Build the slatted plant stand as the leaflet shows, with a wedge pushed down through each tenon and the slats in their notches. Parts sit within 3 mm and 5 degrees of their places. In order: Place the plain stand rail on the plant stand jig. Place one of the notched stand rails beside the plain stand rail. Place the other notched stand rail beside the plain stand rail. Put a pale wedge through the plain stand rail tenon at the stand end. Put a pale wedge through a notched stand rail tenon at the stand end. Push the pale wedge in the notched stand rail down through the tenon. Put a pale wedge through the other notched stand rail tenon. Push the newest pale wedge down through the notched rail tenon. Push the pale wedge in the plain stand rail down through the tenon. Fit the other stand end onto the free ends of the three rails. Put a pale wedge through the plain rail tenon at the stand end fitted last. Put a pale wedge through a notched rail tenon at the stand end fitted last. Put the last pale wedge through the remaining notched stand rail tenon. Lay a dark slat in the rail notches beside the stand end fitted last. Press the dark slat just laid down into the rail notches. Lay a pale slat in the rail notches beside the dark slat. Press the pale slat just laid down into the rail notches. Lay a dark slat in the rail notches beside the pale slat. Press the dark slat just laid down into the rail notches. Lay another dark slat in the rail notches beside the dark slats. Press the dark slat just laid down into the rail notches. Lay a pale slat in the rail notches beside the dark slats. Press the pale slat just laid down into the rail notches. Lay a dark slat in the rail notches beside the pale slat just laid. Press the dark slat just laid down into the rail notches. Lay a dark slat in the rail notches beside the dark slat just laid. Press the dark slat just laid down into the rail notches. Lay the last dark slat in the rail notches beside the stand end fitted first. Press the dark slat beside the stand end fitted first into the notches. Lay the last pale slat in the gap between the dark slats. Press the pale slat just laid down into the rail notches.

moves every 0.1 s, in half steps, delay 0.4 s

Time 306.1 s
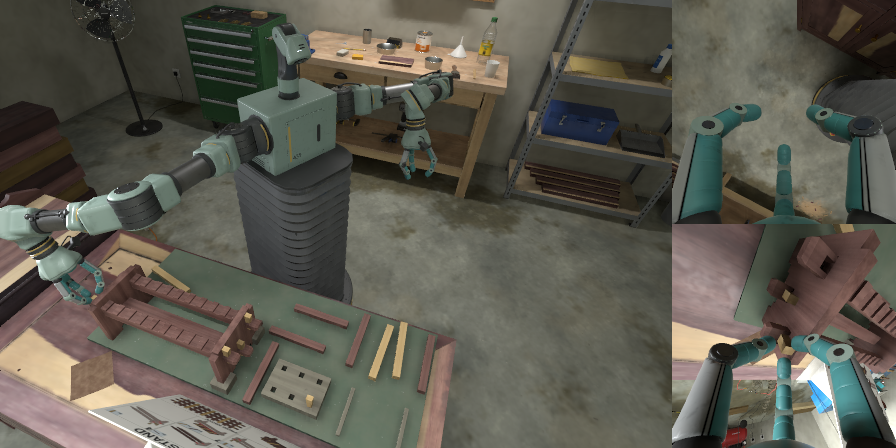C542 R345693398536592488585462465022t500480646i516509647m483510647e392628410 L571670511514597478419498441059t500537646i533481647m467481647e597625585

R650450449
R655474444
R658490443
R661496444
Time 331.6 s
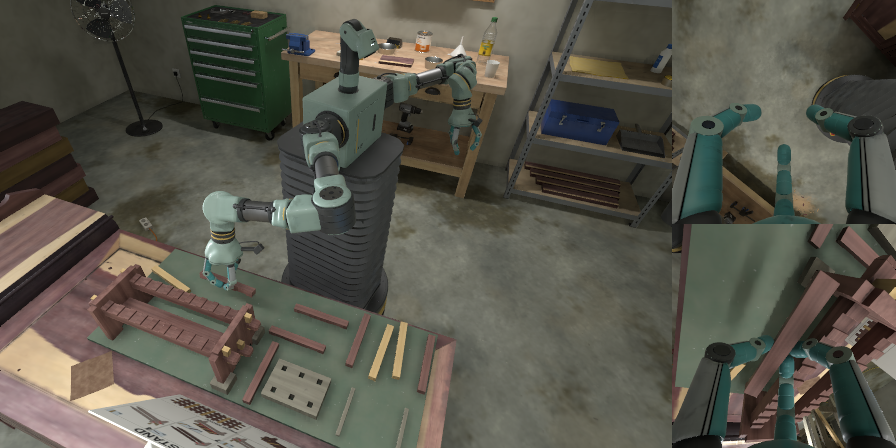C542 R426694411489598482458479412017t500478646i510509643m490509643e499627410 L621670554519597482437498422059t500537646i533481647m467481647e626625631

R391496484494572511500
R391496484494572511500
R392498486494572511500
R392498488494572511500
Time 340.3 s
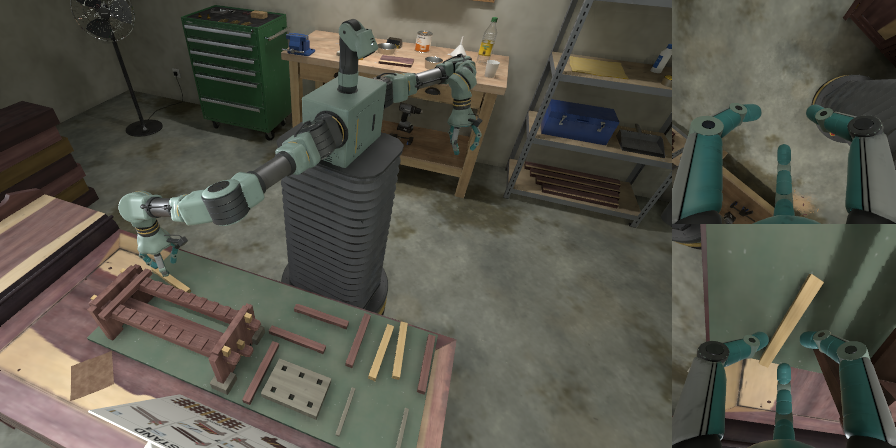C542 R371719440501600500443500418042t500471647i526514647m475514647e435639426 L620670554519597482437498422059t500537646i533481647m467481647e626625631

hold
hold
R500512500
R499526498500498500500
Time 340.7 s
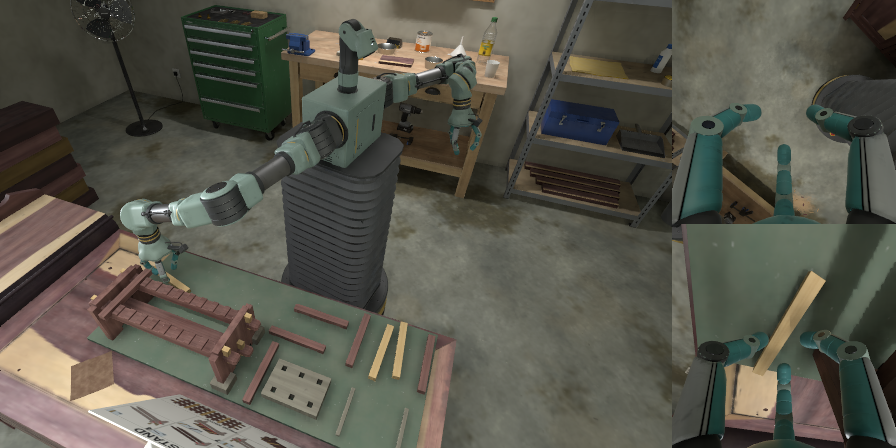C542 R371722440500600500443500418042t500471647i526514647m475514647e435639426 L620670554519597482437498422059t500537646i533481647m467481647e626625631

R499538498
R497538499
R500532500
R501524502
hold
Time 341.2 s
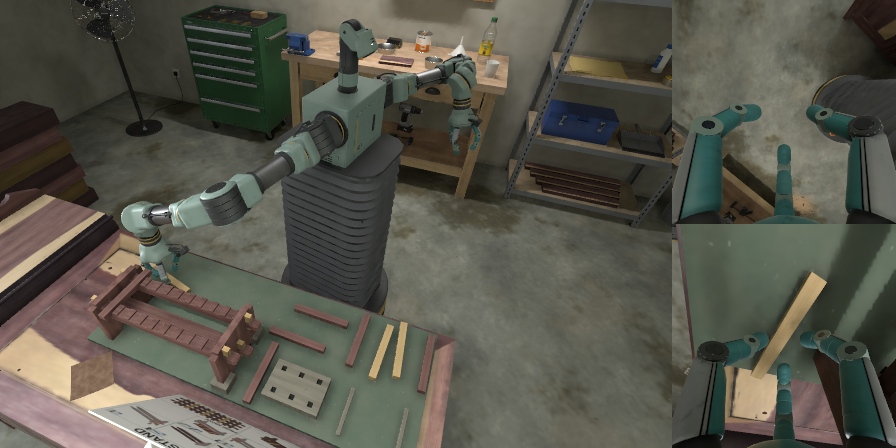C542 R371725439500600500444500417042t500471647i526514647m475514647e434640426 L620670554519597482437498422059t500537646i533481647m467481647e626625631

R499504503
hold
Rt500505500i496498500m504497500
Rt500513500i489494500m511494500
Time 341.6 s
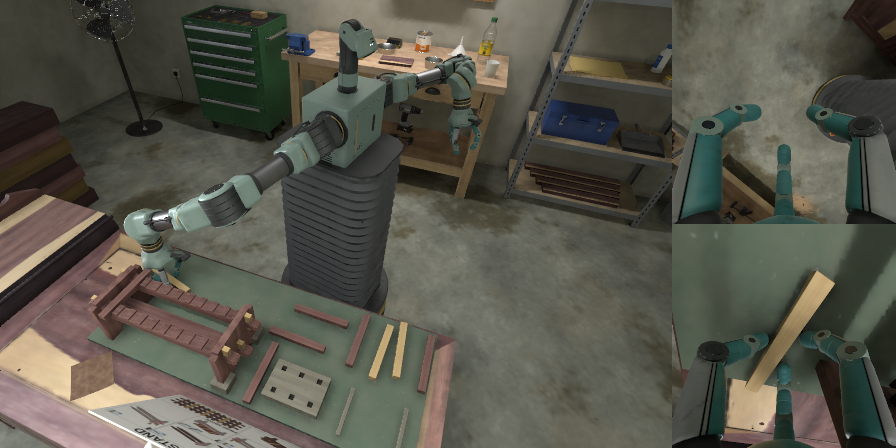C542 R371730439500600500444500417042t500471647i526514647m475514647e433642427 L620670554519597482437498422059t500537646i533481647m467481647e626625631

Rt500512500m511494500
Rt500503499i497498499m504498499
Rt500505496i496496496m504496496
Rt500508495i492494494m509493494
Rt500510495i491494495m509493494
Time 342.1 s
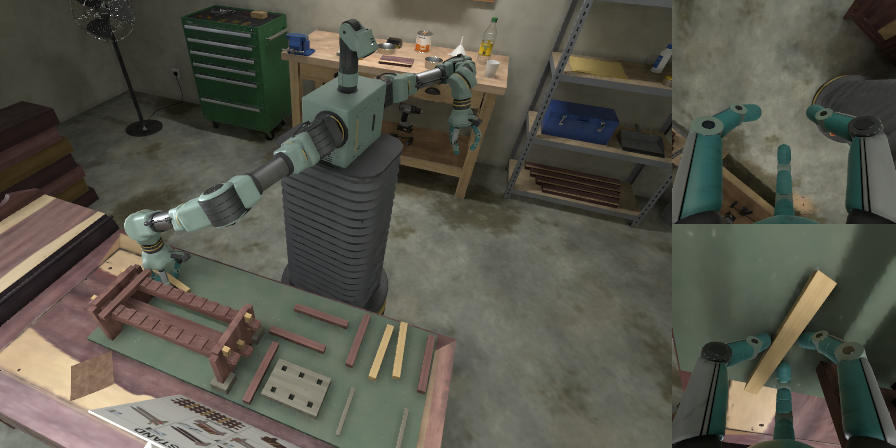C542 R371730439500600500444500417029t500478648i520512647m481512647e433642427 L620670554519597482437498422059t500537646i533481647m467481647e626625631

Rt500511496i493494497m507493496
Rm505493497
Rm503494498
Rt500510496i496494498m504494498
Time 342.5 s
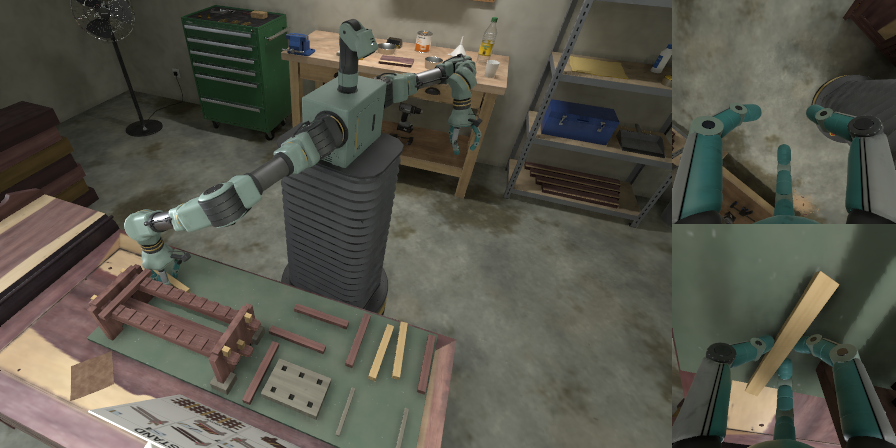C542 R371730439500600500444500417021t500479646i514510644m487510645e433642427 L620670554519597482437498422059t500537646i533481647m467481647e626625631

hold
hold
R501476502
R502452504
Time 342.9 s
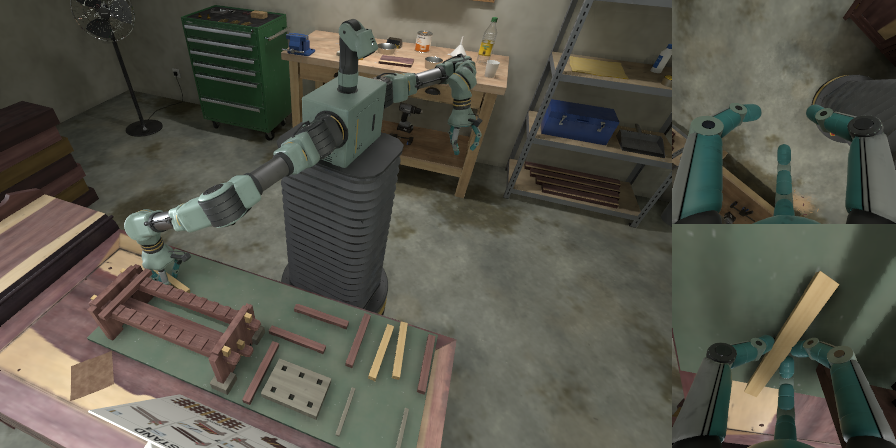C542 R371730439500600500444500417018t500479647i511510644m490510644e433642427 L620670554519597482437498422059t500537646i533481647m467481647e626625631

R509414505
R517386508
R527362508498504501500
R529352503498510501500
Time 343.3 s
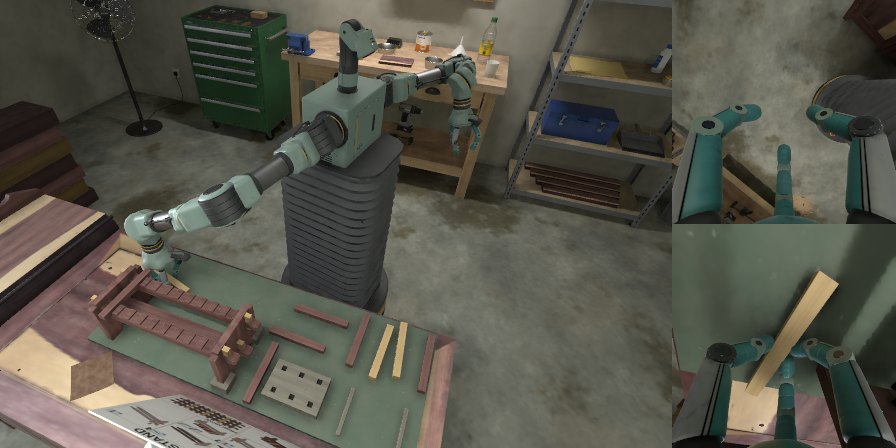C542 R371729439500600500444500417017t500479647i511510644m490510644e434641427 L620670554519597482437498422059t500537646i533481647m467481647e626625631

R525366487499524503500
R517392469500540504500
R507426451498556505500
R498452440497566508500
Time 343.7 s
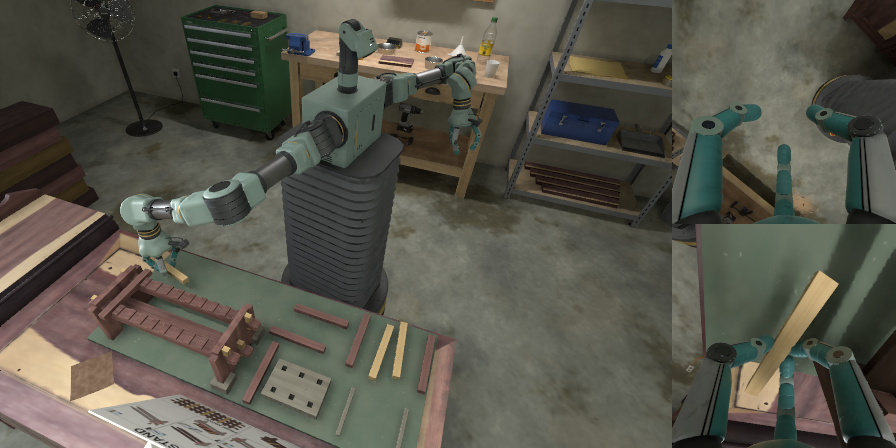C542 R374711440500600500443500418017t500479647i510510644m490510644e441634422 L620670554519597482437498422059t500537646i533481647m467481647e626625631

R492474431497572508500
R489486429497574508500
R487490429495574509500
R487490429495572509500i498494497m503493497
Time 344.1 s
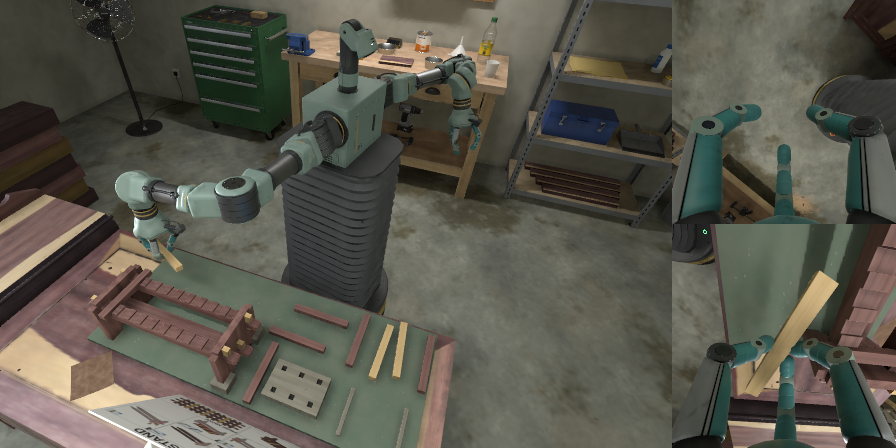C542 R377694434497600500426497433017t500479647i510510644m490510644e447630419 L620670554519597482437498422059t500537646i533481647m467481647e626625631

R487490429496572511500
R487490429497574508500
R487492429496574511500
R488496431495570509500
